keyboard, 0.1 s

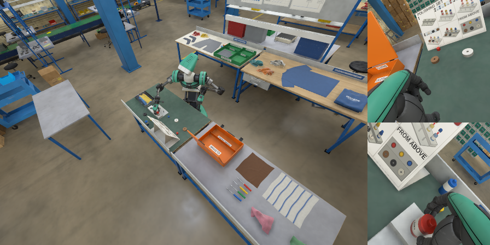R -560 1579 1488, 2 100 -1, -51 0 -86, 43, tips 16 17 125, 24 75 126, 7 75 125, -10 43 57, -22 41 52. L 25 1473 1493, -20 98 -1, 43 9 90, 23, tips 15 -21 124, 15 -73 125, 6 -43 74, -10 -40 66, -21 -39 60. Base. Camera 1656, -9 78 62, 99 12 0

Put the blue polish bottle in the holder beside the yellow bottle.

R> z16 ring 0 -2 5 little 1 -2 4 L> x1
